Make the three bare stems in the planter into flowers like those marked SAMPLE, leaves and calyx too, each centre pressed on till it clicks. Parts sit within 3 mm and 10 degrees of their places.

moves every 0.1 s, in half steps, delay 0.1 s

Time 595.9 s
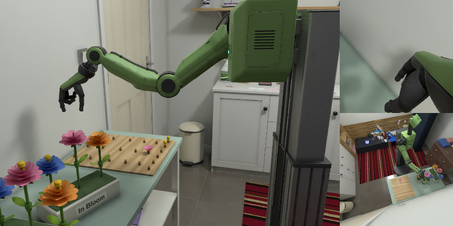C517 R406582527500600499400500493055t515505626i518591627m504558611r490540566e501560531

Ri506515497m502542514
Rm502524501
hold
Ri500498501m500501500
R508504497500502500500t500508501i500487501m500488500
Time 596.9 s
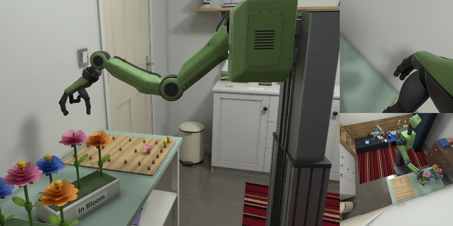C517 R409588532501600497400501500067t515505624i524587626m506587626r490540566e504564533

R546572561498524496500t500501500
R550572564498524496500t500505500i500497500m500497500r500500498
R557574568500524496500t500502500i500498500m500499500r500500501
R561570569500524498500t500504500i500498500m500497500r500500499
R565568569500524498500t500499500i501500500m500501500r500500501
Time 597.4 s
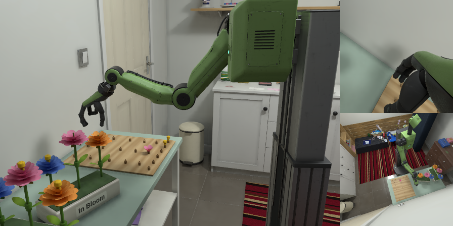C517 R420606547503600495402504521057t515511625i523583625m506583626r490540566e516575541

R569564568500524498500i501500500
R573560568502522500500i500501500
R577558567502522500500i499500500
R579554567502522500500
R583550566502520500500
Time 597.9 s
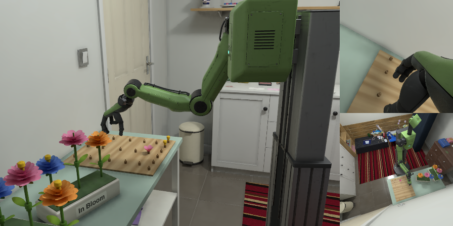C517 R440623565502600495410504542058t515510625i523583625m506584626r490540566e537585553

R587546564504518501500
R590544561504518501500
R592538557504518501500
R592532555504516501500
R584524546504514501500
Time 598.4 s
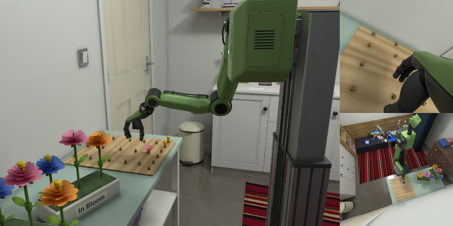C517 R459633578500600498416501555058t515510625i523583626m506584626r490540566e555588561

R573518537502510502500
R558512527502508500500
R543508519502504500500
R526504511
R513502506500502500500
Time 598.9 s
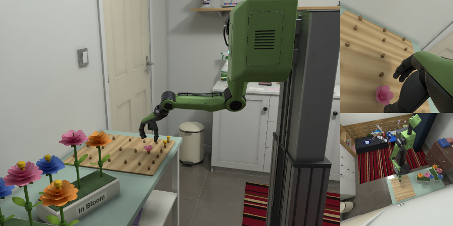C517 R474637585500600500421500561058t515510625i523583626m506584626r490540566e572585570

hold
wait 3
R502500502
R500502504
R501502506
hold
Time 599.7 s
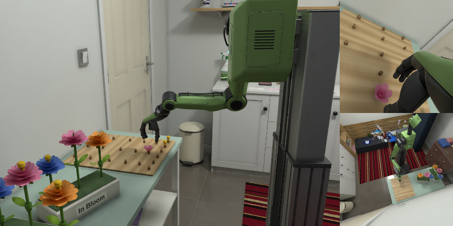C517 R474637586500600500421500561058t515510625i523583626m506584626r490540566e572585570

hold
hold
R502506502500498500500
R498514500500496500500
R496524499500494500500
R494530497500492502500
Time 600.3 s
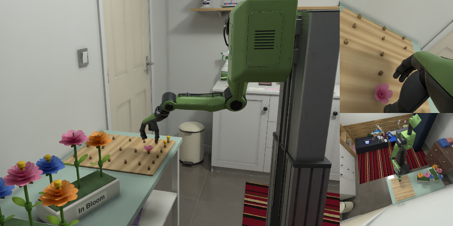C517 R473639586500600500420500560058t515510625i523583626m506584626r490540566e571586569

R496530497500492500500
R498528496500494500500
R500522498500496500500
R502520500
R502518502500498500500
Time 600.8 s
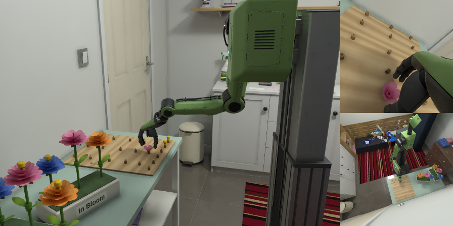C517 R472645585500600500417500556058t515510625i523583626m506584626r490540566e570587567

R502518502500498502500
R504516501500498502500
R504514500500498500500
hold
hold
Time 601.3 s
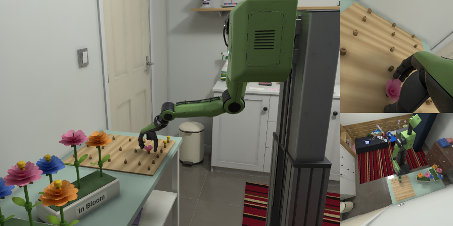C517 R472650585500600500416500554058t515510625i523583626m506584626r490540566e569587566

R502500502
Rt500508500i500492500m500491500
Rt500502500i500499500m500499500
Rt500503500i500499500m500499500r500500498
Rt500504500i500495500m500494500r500500501
Rt500504500i500495500m500494500r500500501
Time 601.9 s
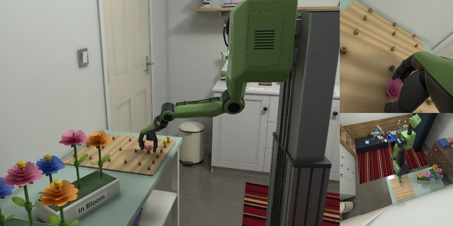C517 R472650585500600500416500554051t515514625i523580626m506581626r490540565e569587566

Rt500504500i500495500m500494500r500500501
Rt500504500i500496500m500497500
Rt500504500
Rm500498499r500500499
Rm500499500r500500499
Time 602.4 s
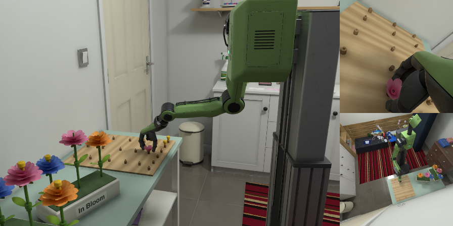C517 R472650585500600500416500554036t515521625i523572626m506572625r490540566e569587566

R504498501r500500501
R504492501r500500501
R504488500500502500500
R502486500
R502482502500502500500
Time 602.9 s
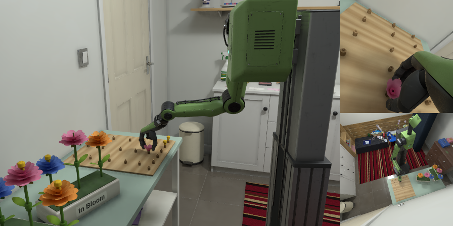C517 R472648585500600500416500555035t515521625i523572626m506572626r490540567e569587566

R502474502500504500500
R500464502500506500500
R496452499500506500500
R479442491
R455438477500498500500
